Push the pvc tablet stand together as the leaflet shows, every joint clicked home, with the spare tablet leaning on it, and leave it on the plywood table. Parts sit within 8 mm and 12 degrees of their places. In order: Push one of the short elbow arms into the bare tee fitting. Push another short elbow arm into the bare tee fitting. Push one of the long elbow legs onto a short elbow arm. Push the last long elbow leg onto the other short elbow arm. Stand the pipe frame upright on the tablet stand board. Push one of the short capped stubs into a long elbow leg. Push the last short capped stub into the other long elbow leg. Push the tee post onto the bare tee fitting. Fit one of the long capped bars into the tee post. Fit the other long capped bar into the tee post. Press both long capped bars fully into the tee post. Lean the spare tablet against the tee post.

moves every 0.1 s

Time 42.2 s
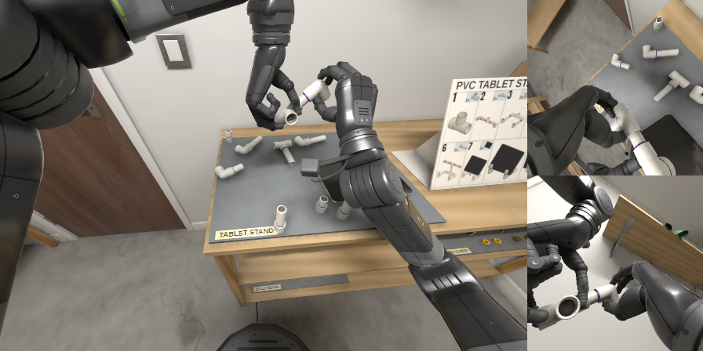C545 R533536346478514597511402517024t522526624i524569625m505561622r490543556l478542551e595606273 L512548338560580499580440507033t515484625i523433625m506439624r490457556l478459551e447509289 E500535

Rt497522493i498487496 Lt501488498m500498500
R499499499i499486496 Lt501490498i500504499
Rt497520494 Lt501490499i499506499
Lt502488498i499509498
Lt502486498i499510497m500501499
Rt499510497i499493498m500498499
Rt500501500i499500500m500500501 Lm500501500
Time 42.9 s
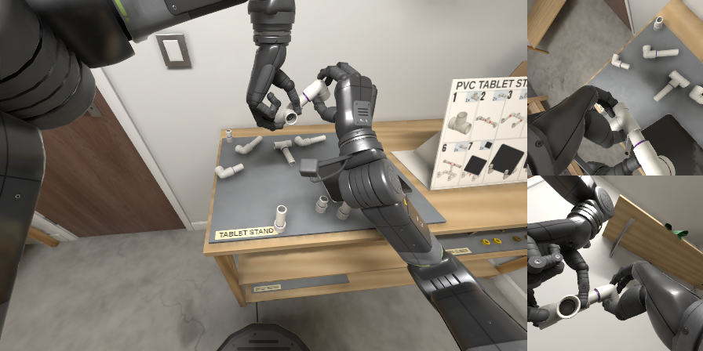C545 R532536346478514597512402517024t522526624i523570625m505561622r490543556l478542551e595606273 L513548338560580499580441507032t516482624i524432625m506438623r490457556l478459551e447509289 E500535

Rt500499500i500501500m500501500 Lt502485498i498511498m500501500
Rt500499500i500502500m500502500 L499499499i498512497m500502500
Rt499499500i500502500m500503500 Li498511498m500501500
Rt499498500i500503500m500503500 Lt502486498i499508498
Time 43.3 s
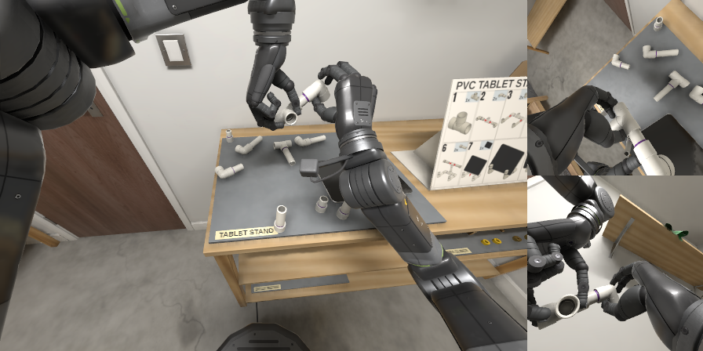C545 R533536346478514597511402517030t522523624i523572625m505564623r490543556l478542551e595606273 L512548338560580499580441507031t516482625i524431625m506439623r490457556l478459551e447509289 E500535

Rt497492500i500508500m500511501r500498504l501498502 Lt502488498m500499500
Rt494489500m500513502r500499503l500499503 Lt502490499i499507499m500498501
Rt492490499i500504500m501511502r500498507l500498505 Lt502491499
Rt495496500m501506501r500499505 Li499507499m500498501
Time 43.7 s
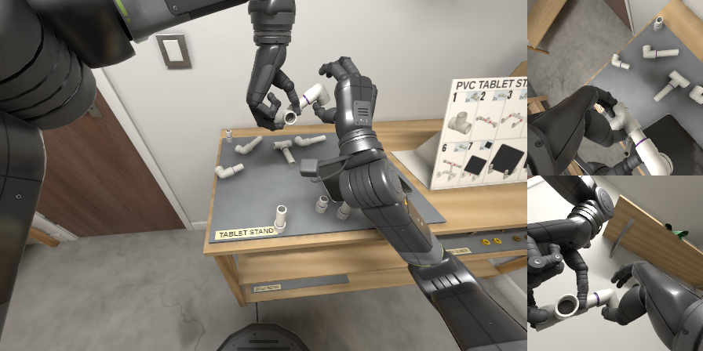C545 R532536346478514597511402517051t516512624i523579625m506577625r490541562l478540555e595606273 L513548338560580499580441507032t517481625i524430626m506437624r490457556l478459551e447509289 E500535

Rt498500500r500500504 Lt501492499
Rt499502500m500502500r500500502l500500502 Lt501493499i499506499m500498500
R499499499500500502500t499503500r500500502 Lt501494499r500500501l501500501
R499500499500500505500l501500502 Lr500500502
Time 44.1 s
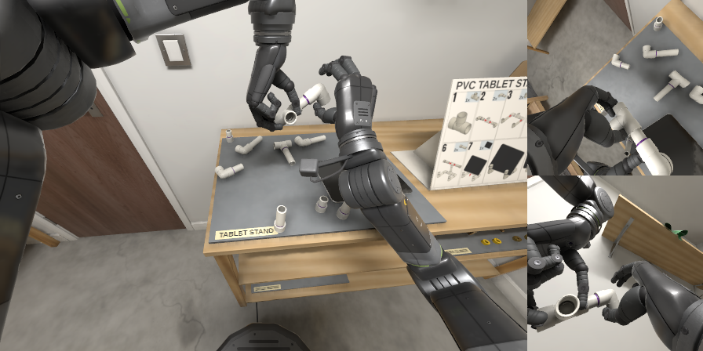C545 R532536346478514597513402517051t515513624i523579625m506579625r490541565l478540558e595606273 L513548338560580499580441507034t517482625i524430626m506435624r490457557l478459551e447509289 E500535

R500500499500500509500r500499501 Lt501493499i499507498
R500501499499500513500t499502500e482514498 Lt501490499i499509498m500501500
R501501499499500517500r500500501l500500501 Lt501489498i499510497m500502499r499500499
R501502499499500519500t500501500 Lt501487498i499511497m500503499l500500499
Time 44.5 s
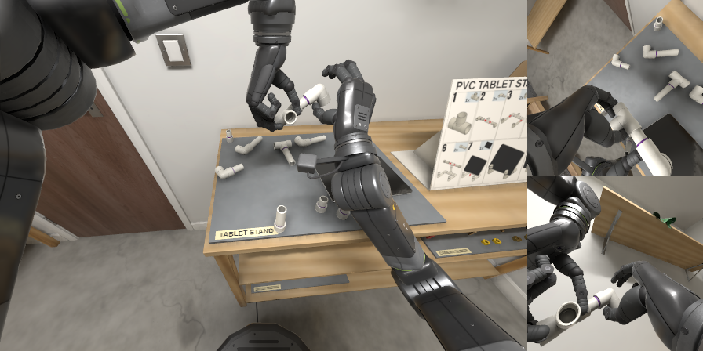C545 R533537346476510596531407518049t514515624i523579625m506579625r490540566l479539559e588611272 L513548338560580499580441507033t517482625i524431625m506437623r490457557l479459552e447509289 E500535

R501502499500500519500t501500500 Lt501488498i499510498
R500502499500500518500e472515496 Lr500499499
R501502499499500518500 Li499508498
R501502499499500519500e475510497
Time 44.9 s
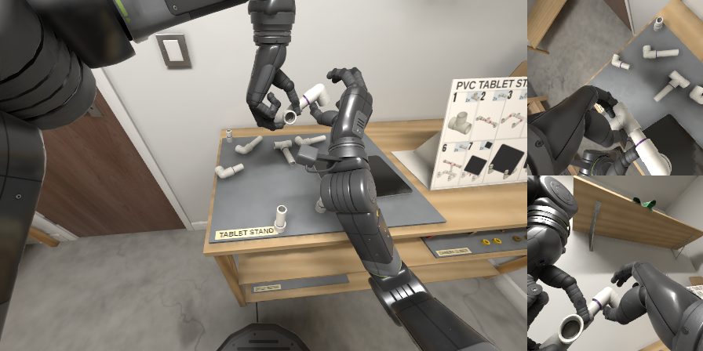C545 R534538346473505596554418519049t515515624i523579625m506579625r490540566l479539559e577618270 L512548338560580499580441507031t516481625i524431625m506438623r490457556l478459551e447509289 E500535

R501502500499500519500e480506499 Lt502490498m500499500
R500502500499500518500e488501502 Lm500499501l500499500
R500501499500500516500t501499500e492499503 Lt502491499
R500500499500500513500e495499503 Lt502490498
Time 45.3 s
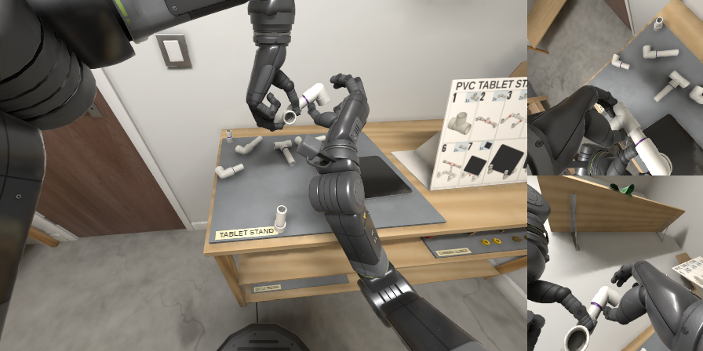C545 R534539347473499596572433520049t514515624i523579625m506579625r490540566l479539559e571619270 L512548338560580499580441507032t516481624i524430625m506437624r490457556l478458551e447509289 E500535

R500500499500500508500 Lt502489498m500501499
Li498509498
hold
Li498510498
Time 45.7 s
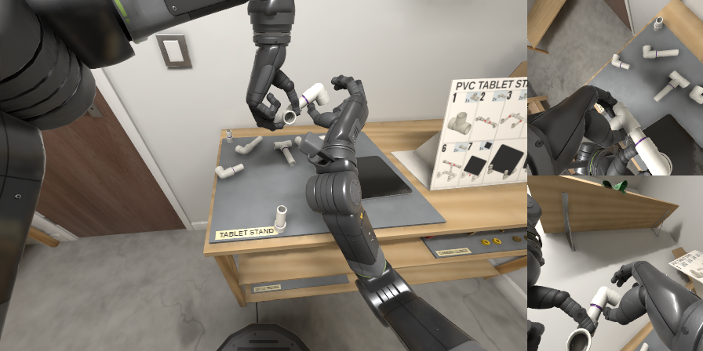C545 R535540347473498596575437520050t514514624i523579625m506579625r490540566l479539559e570620271 L512548338560580499580440507031t516480624i523430625m506438623r490457556l478458551e447509289 E500535

Lt502488498m500501500
Rt502499500 Lt502487498i499511498
R499498498497501500500e502495506
R498498498494502500500t503500500e502491511 Lt502488498
R497498498491504501500e500485517 Lt502489498
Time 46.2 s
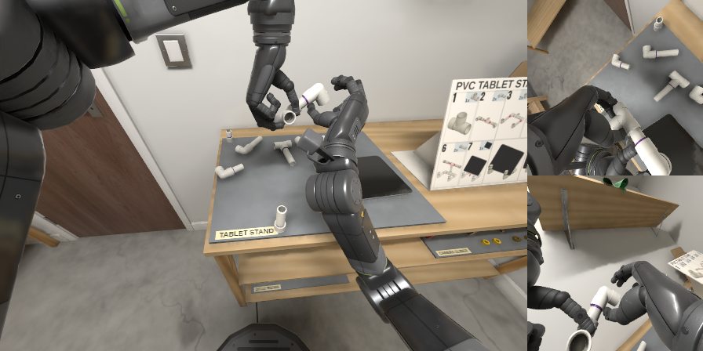C545 R534540347474502597575438521050t514514624i523579625m506579625r490540566l479539559e570618273 L512548338560580499580440507030t516480624i524430625m506439623r490457556l478458551e447509289 E500535

R497499499488505501500e498482521 Lt503490499i499510498m500499501
R497499498489504501500t503499501e497482519
R498499498491503500500t503498501e498486515 Lt502491499i499509498m500499500
Lm500499500
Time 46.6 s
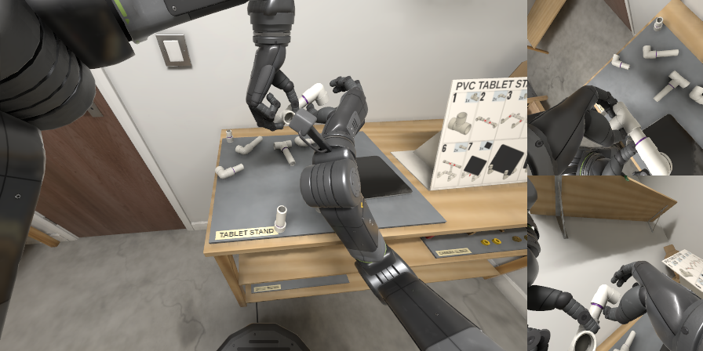C545 R534540346479515597577442525049t515515625i523579625m506579625r490540566l479539559e570611279 L512548338560580499580440507031t517480625i524430625m506438624r490457556l478458551e447509289 E500535

Lt501493499i499508498m500498500
R499499499 Li499508499
Rt501502500i500497500m500498500
Rt500508499i500492500m500492500 Lt501492499i499509498
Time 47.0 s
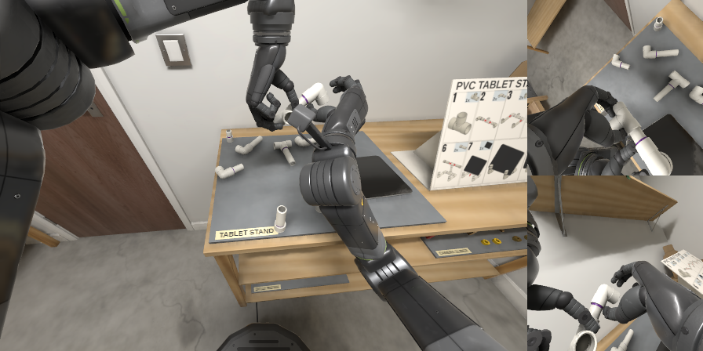C545 R534540346480516597577442526048t515515625i523578625m506579625r490540566l479539559e569611280 L512548338560580499580440507032t517480625i524430626m506436624r490457556l478458551e447509289 E500535

Rt500512499i500488500m500489500 Lm500501500
Rt500512500i500488500m500489500
Rt501510500i500495500 Lt501491499
Rt501503500i501500500m500496500
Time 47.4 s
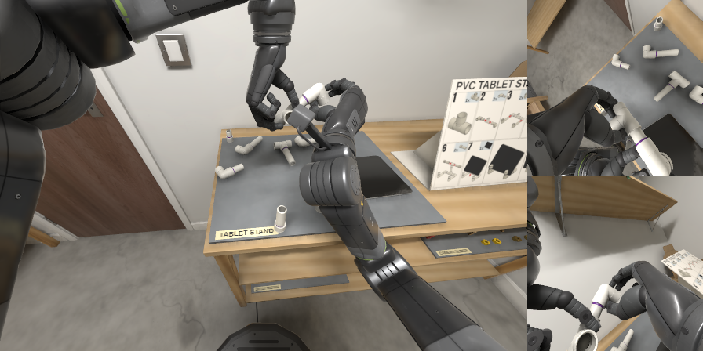C545 R534540346480516597577442526025t514527625i524567626m506567625r490540566l479539559e569611280 L513548338560580499580441507032t517481625i524430625m506437624r490457556l478458551e447509289 E500535

Rt501500500i500498500m500499500
Rt502512497i499492498m500494498r500500498l500500499
Rt503524492i498487496m499489495r500500497l500500497
Rt504530489i498485495m499486494l501500497
Rt503521493i499489497m500491496r500500497
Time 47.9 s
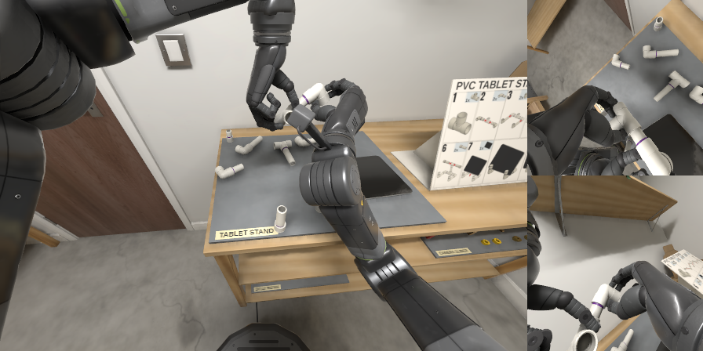C545 R534540346480516597577442526021t514529624i524565625m506565625r490540563l479539557e569611280 L513548338560580499580440507032t517481625i524430625m506437624r490457556l478458551e447509289 E500535

Rt503517495i499491498m500492498r500500497l501501498
Rt503516495m500493497l500500498
Rt502515495i499492497r500500497l500500498
Rt502514496m500494497l500500498
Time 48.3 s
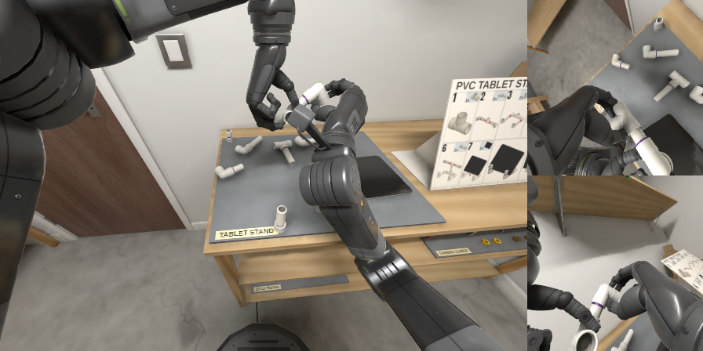C545 R534540346480516597577442526022t514529624i524565625m506566625r490540560l479540554e569611280 L513548338560580499580440507032t517481625i524430625m506437624r490457556l478458551e447509289 E500535

Rt502513496i499493498m500494498r500500497l500501498
Rt502514496l500501498
Rt502516496i499492498m499493498r499501498l500501498
R500498499t502517495i498490497m499492497 L499499499
R501498499l500501499e507495503 L498500498
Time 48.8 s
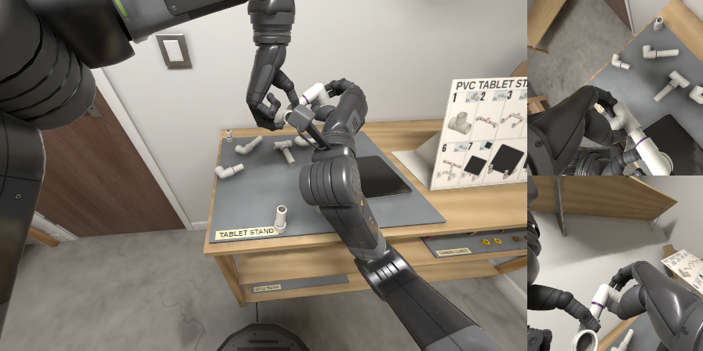C545 R534540346480516597577442526022t514529624i524565625m506566625r490541557l478541552e569611280 L513548338560580499580440507032t517481625i524430625m506437624r490457556l478458551e447509289 E500535

R502497500t502516495r500501499e509493504 L497501498
R503496500t503517495e507495503 L496501498
R503496500t503521494m500492498r500502499e503497502 L495501498
R504496500t503524492i499490497m500491497e502498501 L495501497
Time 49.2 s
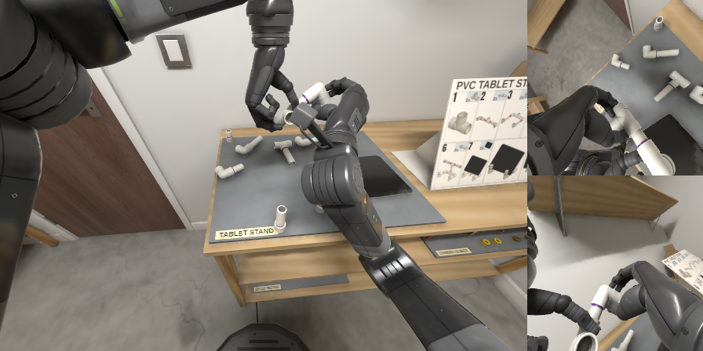C545 R534540346479516596577442526021t513527624i523563625m506564624r490542556l478542551e572609281 L512549338560580499580440507034t517484625i524433625m506437624r490457556l478458551e446509289 E500535

R505495500t504526491e502498501 L494502497t500488498i498508498
R506495501t503524492i499492498m500493497e502497501 L494502497t500486498
R506495501t503523493i499494498m500494497e503497501 L493502498t499482498m500501500
R506495501t503523493m500496498 L493502498t500475496i499506498m500503499
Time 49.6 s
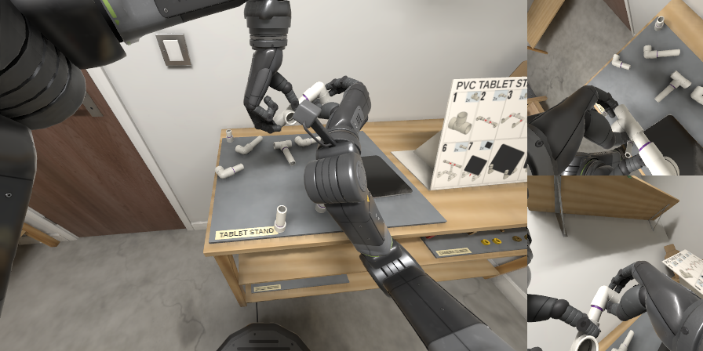C545 R535539347479517596577442527021t514525625i523561624m506562624r490543556l478542551e572609281 L511549337560580499580440506036t518488625i523437624m506437624r490457556l478458551e445509289 E500535

R506496501t503522494i500497499m500498499 Lt500472495m500504499
R506496501t502522494i500498500m500499500 L494502498m500502499
Ri500499500
Rt501522494 Lt499474496m500499500
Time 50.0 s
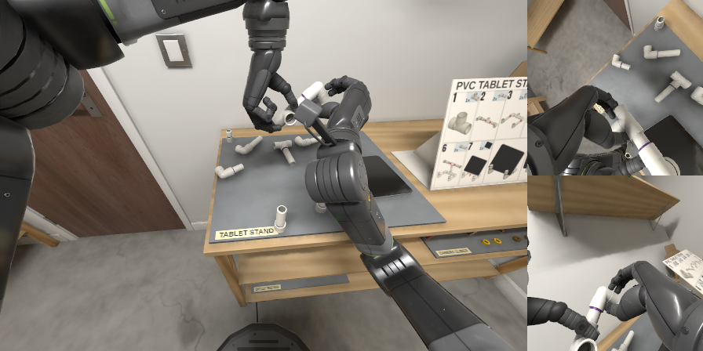C545 R535539347478517596577442527022t515523625i524560624m506560623r490543556l478542551e573608281 L511550337560580499580440506034t518488625i523437624m506441622r490457556l478458551e444509289 E500535

Ri499500500m499498499 Lt499475496i499504499
Rt500521495i500501500 Lt498476496
R507496501m500499499 L494502497m500499500
R508495501i500496499m500501501 L493502497
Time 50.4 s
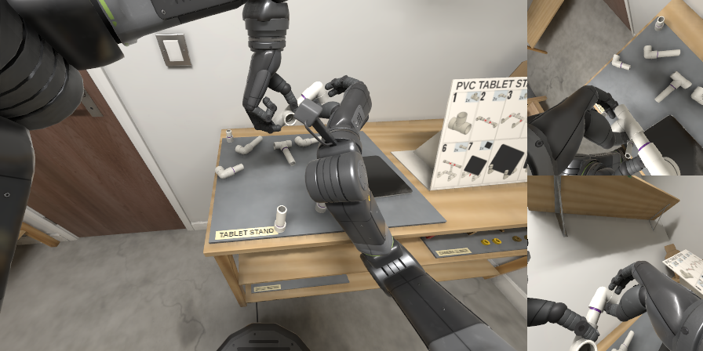C545 R535539347478517596577442527023t515521625i523561624m506559623r490543556l478542551e573608282 L511550337560580499580440506035t518488625i523437624m506440623r490457556l478458551e444509289 E500535

R508494501t501523494i499496499m500499500 L492503497
R508494501t501525494i499496499 L492503497i500503499
R508495502t501525494 L491503497t499474495m500501500
R509495502t500527493 Lt499472495
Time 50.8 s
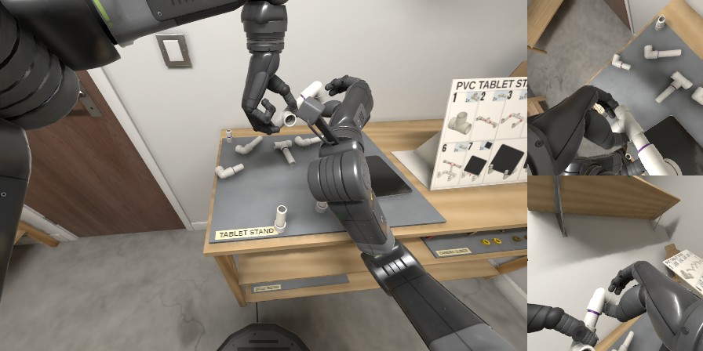C545 R537538347479517596577442527019t516524625i523558624m506559623r490543556l478542551e573608282 L510551337560580499580440507033t516485625i524435624m506439623r490457556l478458551e443510289 E500535

Rt501522494i499494498m500498499 Li499507498m500502499
R500498499t502513497i499491497m500495498 Lt504486498i498509498m500500501
Rt503509499i499491498m500497499 Lt505489499i498508499m500498501
L499499499t505491499i498507499m500497501
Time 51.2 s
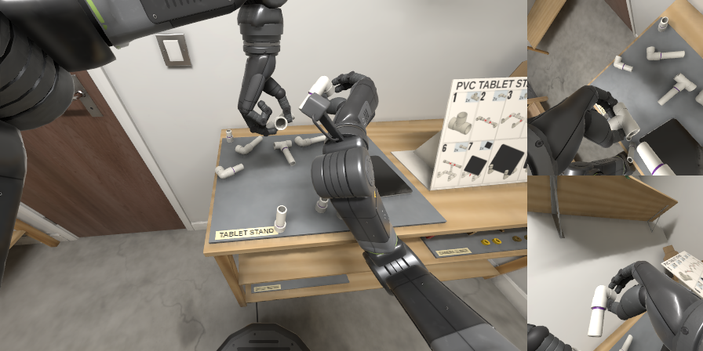C545 R538537348480516597577442526018t514529624i524562625m506562624r490543556l478542551e574608282 L508551337560580499580441507029t514480624i524431625m506440623r490457556l478458551e441510289 E500535

Rt503509498i499493498 Lt504492499i499506499m500497501
Rt503508498i499496498m500499499 Lt503489498i499508498m500499500
Rt503506499i499497499m500501500r500500501 Lt503487497i499510498m500501499
Ri499497499r500499502l501499501 Lt503488498i499512498
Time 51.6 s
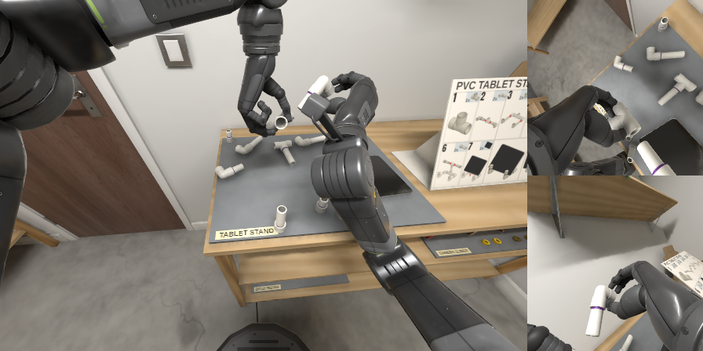C545 R538537348480516597577442526019t515528625i524563625m506562624r490543556l478542551e574608282 L508551337560580499580441507031t516480624i523431625m506438623r490457556l478458551e441510289 E500535

Ri499495499l501499502 Lt503489498i499511498
Lt503488498i498512497
Rr500500501 Li498509498
Rt501505499l500500501 Li498511498
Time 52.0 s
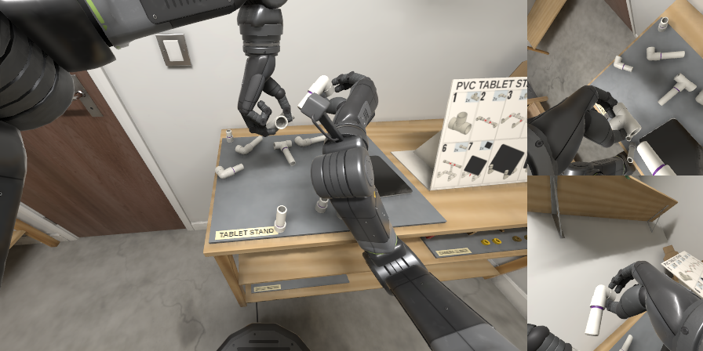C545 R538537348480516597577442526020t516528625i524563626m506563624r490542558l479541553e574608282 L508551337560580499580441507030t516481625i523432625m506439623r490457556l478458551e441510289 E500535

Ri499496499r500500501e503497501 Lt503486497i499511497
Rr500499501l500499501e518486506 Li499510498
Rm500502501r500499501e532473510
Ri500495498e539464511 Lt502487498i499512497
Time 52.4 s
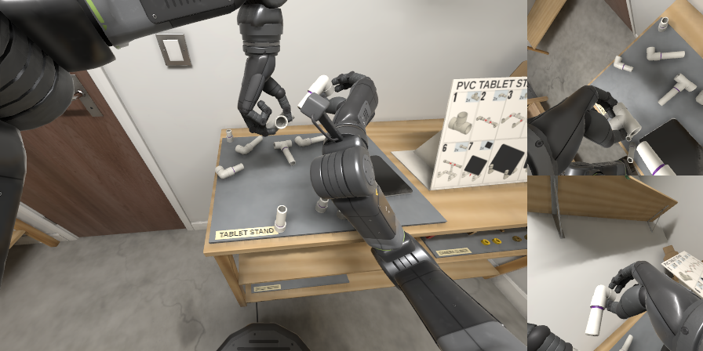C545 R538537348480516597577442526020t515528625i523563626m506563624r490541560l478540554e580603284 L508551337560580499580441507030t517480624i523432625m506439623r490457556l478458551e442510289 E500535

Ri500496499m500500501r500500501l501500501e537460509 Li499510498
Re534458507
Re530457506 Lt503487498i498512497
Re526457505
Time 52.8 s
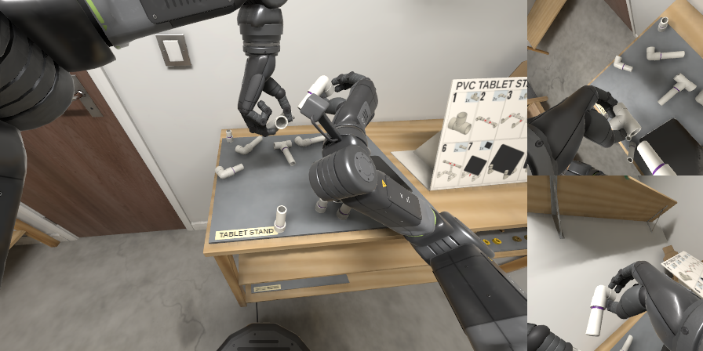C545 R538537348480516597578442525020t515528625i524563626m506564625r490541560l479540555e594587287 L508551337560580499580441507030t516481624i524432625m506439623r490457556l478458551e441510289 E500535

Re522456504
Re519456502
Rt501504499i499497499e516456500
Re512461499
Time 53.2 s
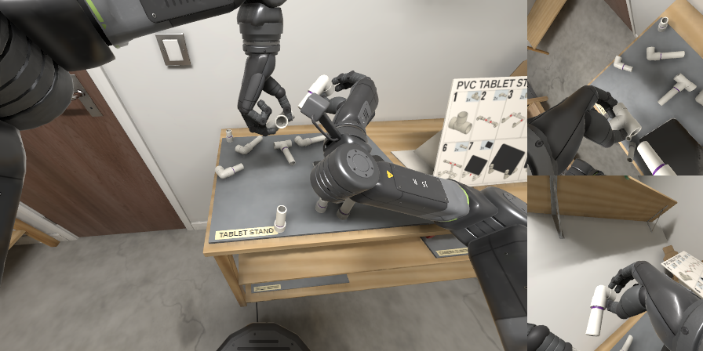C545 R538537348480516597578442525020t515528625i524563626m506563625r490541561l479540555e602569288 L508551337560580499580441507031t517481625i523432625m506439623r490457556l478458551e441510289 E500535

Rt501503499r500500501l500500501
R499499499499500500500t501504499i500496499
Rm500499499 L499499499
Rt502505499
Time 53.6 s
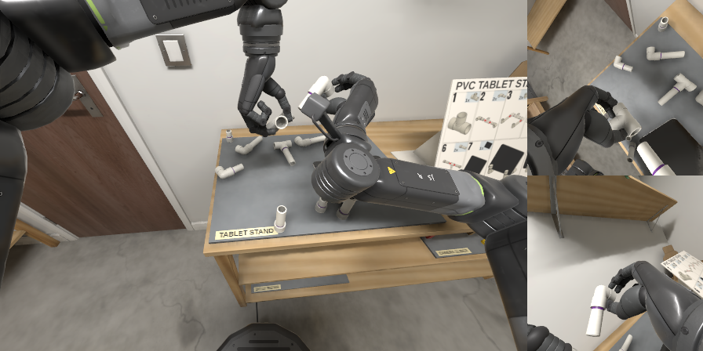C545 R538537348480516597578442526020t515528625i524563626m506563625r490541561l479540556e603564288 L508551337560580499580441507031t517481625i523432625m506439623r490457556l478458551e441510289 E500535

Ri499496499r500500499l500500499
hold
R502499498499499498500 L494496498
R505499497497498496500i499495498m500501500 L487493497
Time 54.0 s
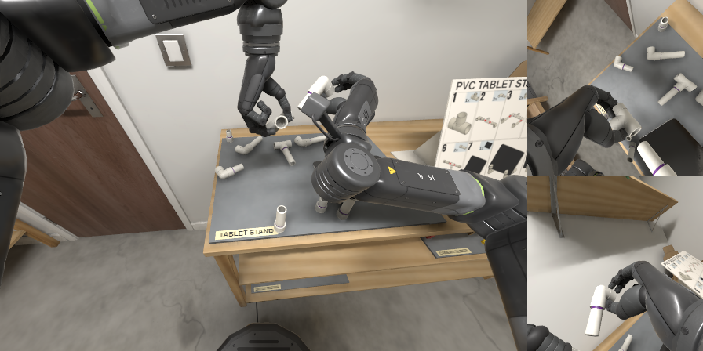C545 R538538348480517596577442527020t516528625i524563626m506563625r490541561l478540555e604564287 L508551337560580499580441507031t517481625i523432625m506439623r490457556l478458551e441509289 E500535

R511498496494496493500t502506499i499494498e521490485 L475488495
R516498495491494490500t501505499i499496499m500499500r500500499 L465483493
R520498493489493487500t502506499i499496499 L455479491
R521499493488492486500 L451477491e464493485
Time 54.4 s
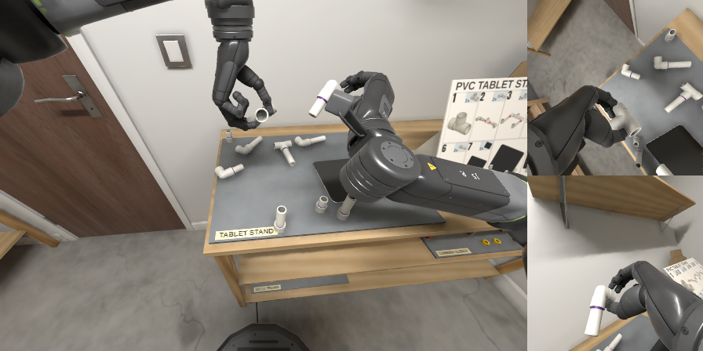C545 R543538347477528593569437536020t515527625i523563625m506563625r490541560l478540555e614560279 L498546335560580499580440507031t517481625i523432625m506439623r490457556l478458551e430507285 E500535

R521499493487492486500t502507499i499494498m501500500l500501499 L452478492t503486498i499513497e468493485
R522499494487492486500i499493498r500501499 L456479492t503485497m500501500
R522499494487491485500t502508498i499492498m500499500r500501498l500501498 L467484493t503483497i498513496m500502500
R523500494487491485500i499494498 L478489495t503487498i498508498m500500501
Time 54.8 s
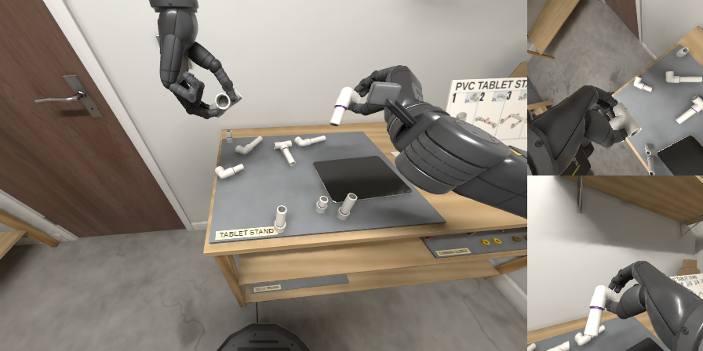C545 R553539344474551582548433557020t516527625i523562625m507563625r490542559l478541553e625555266 L479538332560580499580440507030t517481625i524433625m506440623r490457556l478458551e418505280 E500535

R522500494488492486500i499495499r499500498 L489494498
R520500494488492486500 Lt503486498
R509505497488492486500t502507499i500495499m500501500 Lt503487498m500499500
R495511500488492486500t501506499i500496499r500500501l501500501
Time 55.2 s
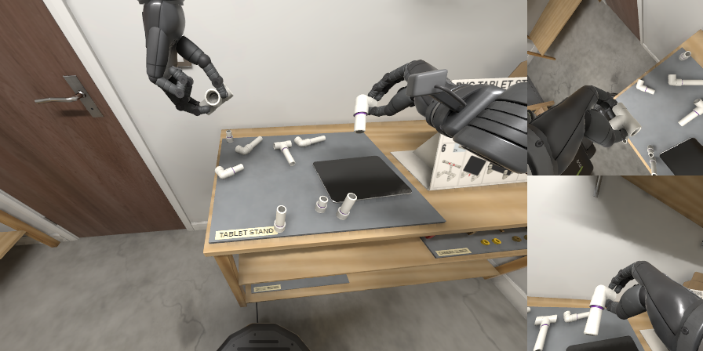C545 R560541342478569569528437572020t516528625i523563626m506563625r490542557l478541552e630551256 L476536332560580499580441507030t517481625i523433625m506439623r490457556l478458551e416505279 E500535

R477520505488492486500t501505499r500500502e489492520 Li500507499
R462527508488492486500m500499500l501499502e480492534
R453531510488493486500t501505499r500499502e472492543 Lt502488498
R451533510488493487500 Lt501493499i499505499m500497501
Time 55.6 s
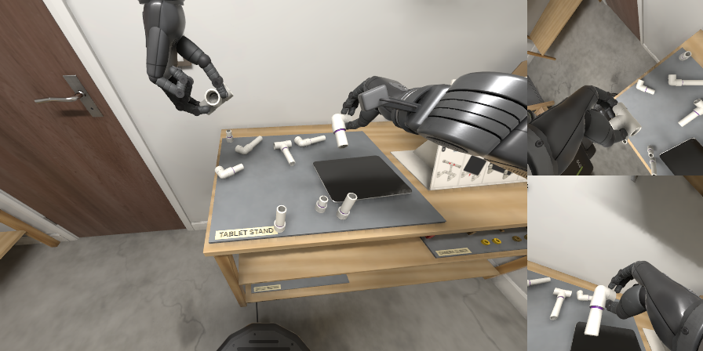C545 R548552344486583554508447584020t516528625i524563626m506563625r490542560l479540554e623548268 L476536332560580499580441507030t517481625i524432625m506439623r490457556l478458551e417505279 E500535

R451531510489493487500i499497499m500501500
R450532510489493487500 Lt501493499i499506499
R450532510489492487500r500500501l500500501 Lt501491498i499509498
R450533510489492487500i500495499m500498500e454496535 Lt501490499
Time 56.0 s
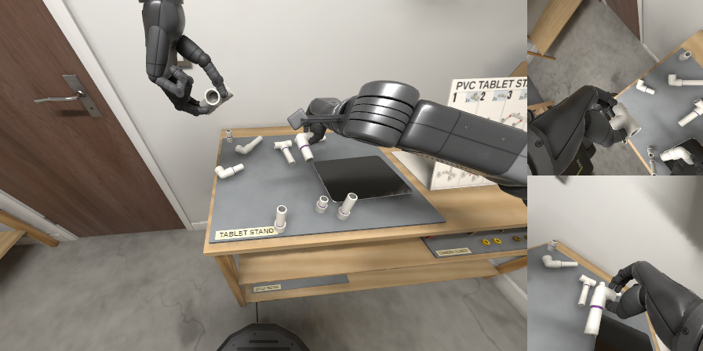C545 R529566348497592539491461592020t516528625i523563626m506564625r490541560l479540555e608547284 L476536332560580499580441507032t517481625i523432625m506436624r490457556l478458551e417505279 E500535

R450534510489492486500 Lt502491499i499508498
R452532510489493487500i499494498m500501500 Lm500501500
R456532508490494488500i499496499m500501500 Lt503490498i499509498m501500500
R463531507492495490500t501504499i499497499 Lt503489498i499510498m500501500
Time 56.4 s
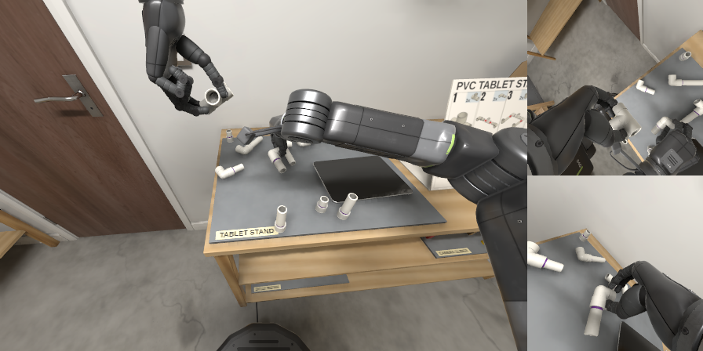C545 R511580352511596524476479595020t516528625i524563626m506564625r490541561l478540555e588547296 L476536332560580499580441507031t517481625i523433625m506437624r490457556l478458551e417505279 E500535

R476529504495496494500m500499500
R488525502497498497500t501505499e487508505 Lt502487498i498511497m500502499
R497518500i499495498m500498499 Lt502489499i498509498m500501500r500500499
R500511500m500501500 Lt502490499i499507499m500499500
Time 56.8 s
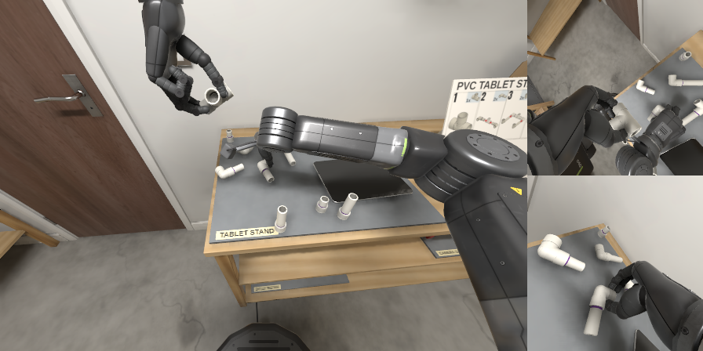C545 R505590353517597519472486595020t516528625i523563626m506563625r490541561l478540555e580550299 L476536331560580499580441507031t517481625i523433624m506438623r490457556l478458551e417505279 E500535

R500504499m500501500 Lt502488498i499509498m500499500
R500501499t501506499i499495499r500500499l501500499 Lt502486498i499507499m500501500
Ri500496499m500498500 Li499507498
Rt501505499 Lt503487498
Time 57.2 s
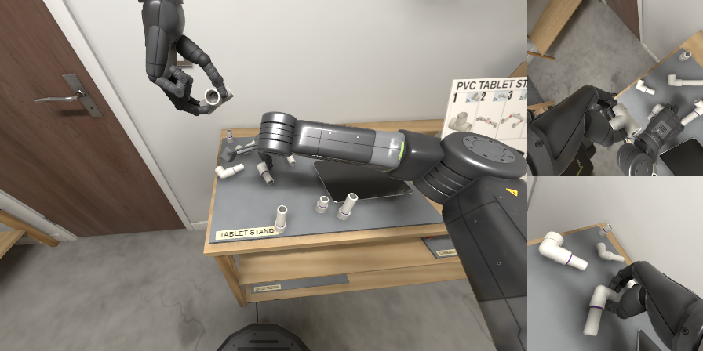C545 R504592353516597519472486595020t516528625i523563625m506564625r490541561l479540555e580551299 L476536331560580499580441507031t517481625i523433625m506438624r490457556l478458551e417505279 E500535

Rt501505499i500495499m500499500 Lt503488498m500499500
Ri499496499m500501500
Lt503489498i499507499
R502499499 L501499498
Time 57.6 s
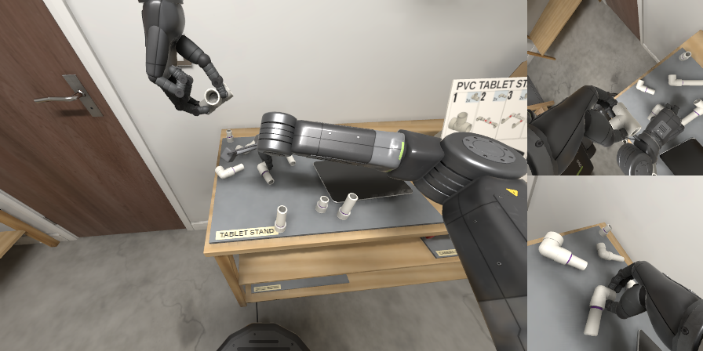C545 R504592353516597519472486595020t516528625i524563626m506564625r490541560l479540555e581551299 L476536331560580499580441507031t517480625i523432625m506438624r490457556l478458551e417505279 E500535

Rm500498499 L502499498
Lt501491498i499506499m500498500
Rm500500501 Lt501490498i499507499m500499500
Lt502488498i499509498m500501500
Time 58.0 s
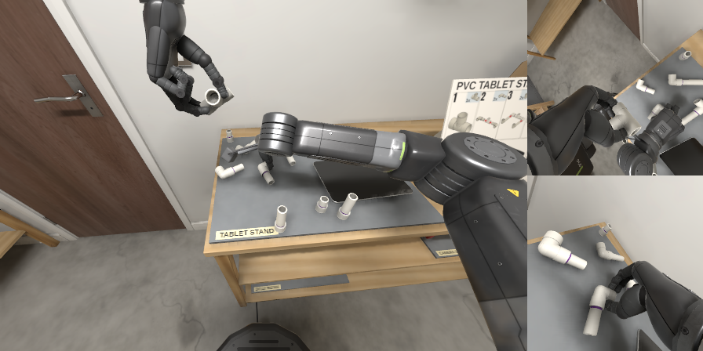C545 R505592353516597519472486595020t516528625i523563626m506563625r490541560l479540555e581551299 L476536331560580499580441507031t517480624i523432625m506437624r490457556l478458551e417505279 E500535

Lt503487498i499513497m500503500
R500499500499499501500m500498499 Lt503486497m500503499
R501501500498499503500i500497499m500499499 Lt502489499i499510498m500500499
R501504501496499505500t500504499m500501500r500500501l500500501 Lt502492499i499505499m500497501
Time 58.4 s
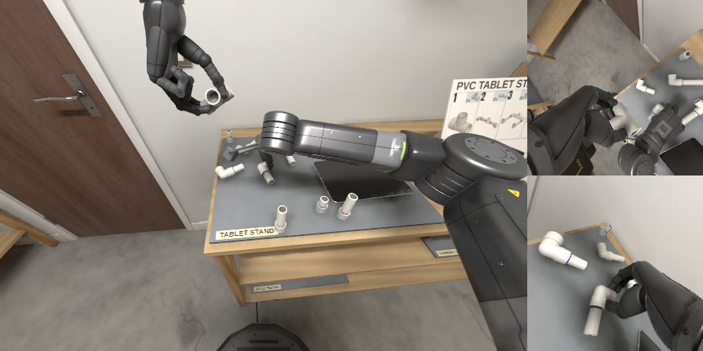C545 R505592353515597518471486595020t516528625i524563626m506563625r490541560l479540555e582551299 L476536331560580499580440507030t517481625i524433625m506439623r490457556l478458551e417505279 E500535

R501506500495499506500m500502500
R500506500496499505500t501505499i499496499m500501500 Li499506499
R500505499m500498499 Lt501492499
hold
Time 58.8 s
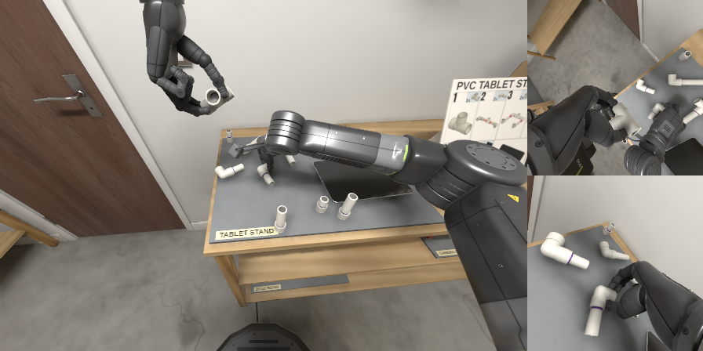C545 R505595354508599513471490595021t515528625i524563626m506565625r490541561l478540555e583554298 L476536331560580499580441507031t517481625i524432625m506437624r490457556l478458551e417505279 E500535

Ri499495499m500499500
R500499499
hold
hold
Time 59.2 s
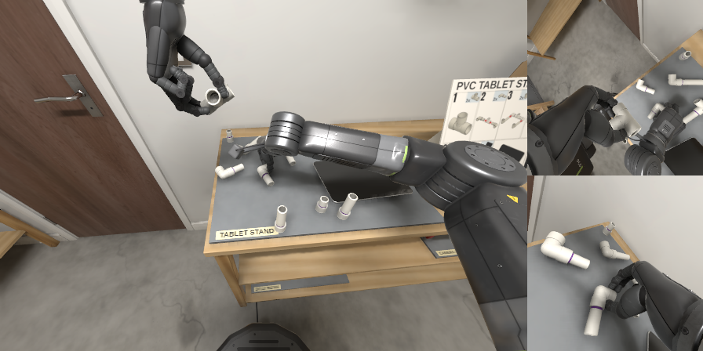C545 R505595354508599513471490595020t516528625i523563626m506564625r490541561l478540556e583554298 L476536331560580499580441507032t516481625i524433625m506437624r490457556l478458551e417505279 E500535

Rt501503499i500498499 Lr500501501l501501501
Rt500501500i500499500
Rt500499500i500501500m500501500
Rt500498500i500502500m500502500
Rt500498500i500502500m500503500
